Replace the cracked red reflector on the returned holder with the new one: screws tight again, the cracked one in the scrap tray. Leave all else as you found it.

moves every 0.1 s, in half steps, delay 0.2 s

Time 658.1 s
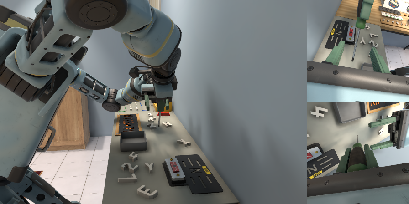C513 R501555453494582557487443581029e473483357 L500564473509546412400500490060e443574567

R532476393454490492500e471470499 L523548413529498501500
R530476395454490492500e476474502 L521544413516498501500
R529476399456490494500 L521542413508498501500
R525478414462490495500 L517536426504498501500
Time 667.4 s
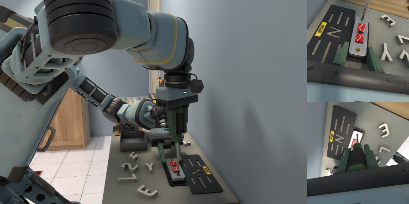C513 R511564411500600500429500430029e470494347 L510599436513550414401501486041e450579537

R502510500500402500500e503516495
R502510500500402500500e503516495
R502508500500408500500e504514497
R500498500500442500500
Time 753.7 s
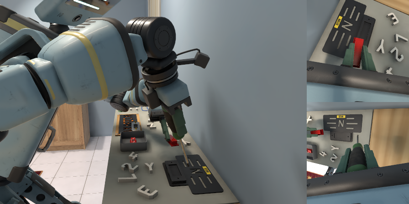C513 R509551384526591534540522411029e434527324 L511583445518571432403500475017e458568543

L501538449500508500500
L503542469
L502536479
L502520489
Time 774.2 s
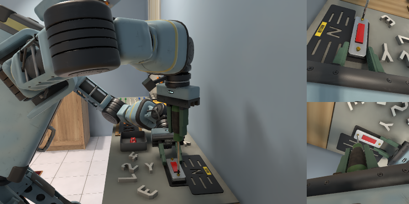C513 R511564411500600501440500580029e471503344 L511599436512550414401500487041e450580535

R500510502500598502500e503498504
R500510502500600502500e503496504
R502510500500600502500e500496500
R502510500500598502500e500496500
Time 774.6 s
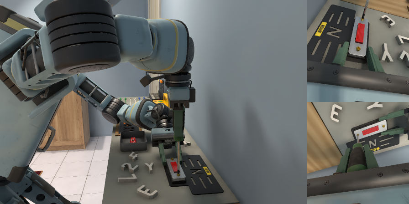C513 R511564411500600500509500600029e471502345 L511598436512550414401500487041e450580535

R502510500500598502500e500494502
R502510500500598502500e500494502
R502508500500592502500e500494502
R502500500500558500500e500496502
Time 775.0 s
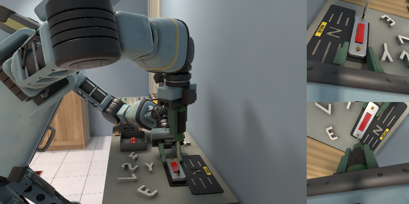C513 R511564411500600500574500567029e471500346 L511599436512550414401500487041e450580535

R500490498500514500500
R500488498500460500500
R498494500500418498500
R498500500498400498500e502510498
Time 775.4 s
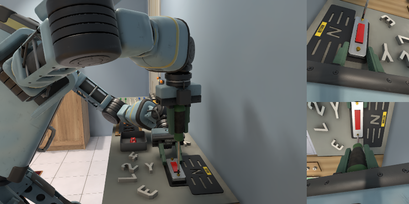C513 R511563411500600500595500531029e471499346 L511598436512550414401500487041e450580535

R498500498498396498500
R500500498498396498500
R500498498500396498500
R498500498500396500500e502512498
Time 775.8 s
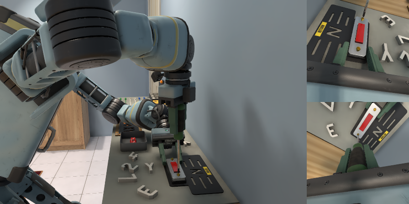C513 R511562411500600500552500585029e471501345 L511598436512550414401500487041e450580535

R498500498498396500500
R501500496498396498500
R501500496500396498500e500508498
R500500498500396498500
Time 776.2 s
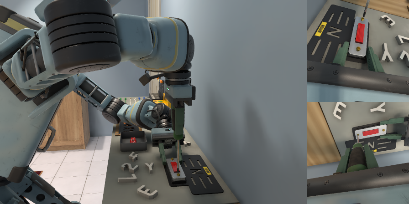C513 R511562411500600500476500597029e471502345 L511598436511550414401500487041e450580535

R502500498500396498500
R502498500498396498500e502506500
R502498500498396500500
R502500500500396500500
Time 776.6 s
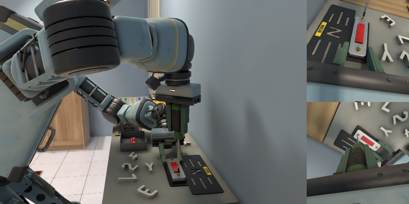C513 R511562410500600500414500551029e471503344 L511598436512550414401500487041e450580535

R502500500500394498500e502510500
R502500500500394498500
R502500500498396498500
R502500502498396498500
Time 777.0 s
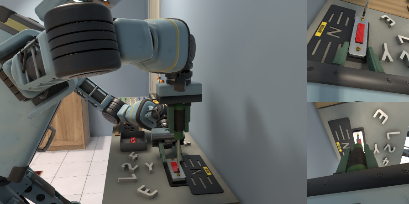C513 R512562410500600500404500474029e471505344 L511598436512550414401500487041e450580535

R500500502498396498500e504508501
R500500502498396500500
R502500502500396500500
R502500502500396498500
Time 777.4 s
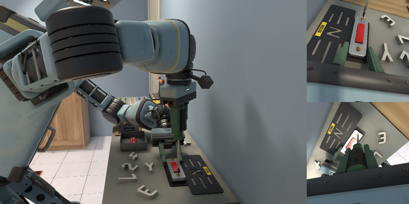C513 R512562410500600500451500413029e472506344 L511598436511550414401500487041e450580535

R500500502500402498500e502508500
R498508502498440500500
R500518500500480500500
R500514500
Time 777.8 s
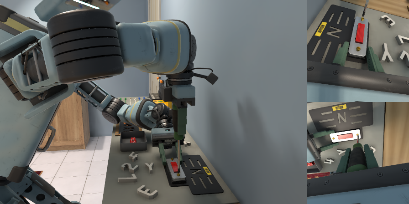C513 R512562411500600500527500404029e472506344 L511598436512550414401500487041e450579535

hold
R500510498498500500500
hold
R500510498498508500500
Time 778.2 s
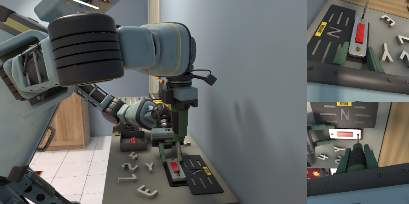C513 R512564411500600501536501407029e472507344 L511599436512550414401500487041e450579535

R500510498500546500500
R500510498500586502500
R500510498500602502500e500500500
R500510498500606502500e500506498
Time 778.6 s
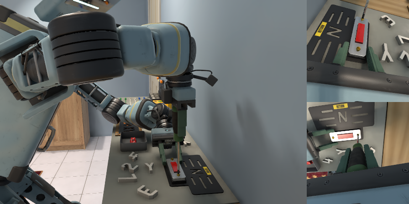C513 R512564411500600501513501401029e472507344 L511599436512550414401500487041e450579535

R499510496500606502500
R497510496500606502500
R498510498500608500500
R498510498500608500500e500502500
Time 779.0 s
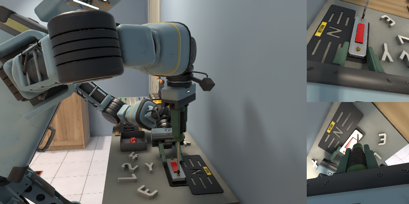C513 R512564410500600500439500420029e472506344 L511598436512550414401500487041e450580535

R498510498500606502500
R498510498502606502500
R498510498502606502500
R498510500500606502500e500498500
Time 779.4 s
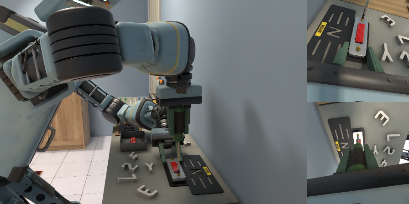C513 R511564410500600500401500488029e472505344 L511598436512550414401500487041e450580535

R498510502500608502500e502500502
R498510502500608502500e500500498
R498510500502606502500
R500510500502606502500
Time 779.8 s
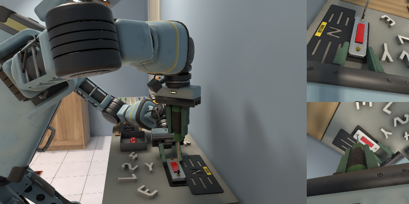C513 R511564411500600500422500563029e471504344 L511598436512550414401500487041e450580535

R500510502500606502500e502498502
R500510502500608502500e505500505
R500510502500608502500e502500502
R500510502502606502500
